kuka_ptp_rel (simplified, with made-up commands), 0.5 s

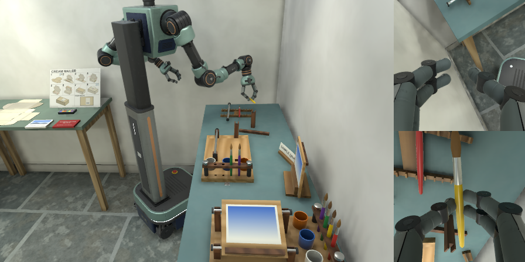R joints 15 9 86 -7 -103 28, 491 -354 123, -3 -26 -97, 85 -52 11, 6, tips 0 -12 145, 12 11 146, -12 11 146. L joints -47 27 138 48 -51 17, 283 154 191, 44 -57 -70, -90 -27 -34, 22, tips 0 20 146, 12 -19 147, -12 -19 146. Torso joints 865. Base. Camera -733 -1390 767, 53 70 -48, 78 -63 -6

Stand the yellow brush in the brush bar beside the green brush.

R: PTP_REL {A1 -14.24, A2 6.56, A3 25.29, A4 -3.72, A5 -6.69, A6 -29.53}
R: GRIP(0.0)
L: PTP_REL {A1 -0.04, A2 -0.05, A3 0.04, A4 -0.04, A5 -0.01, A6 -0.02}
L: GRIP(21.6)
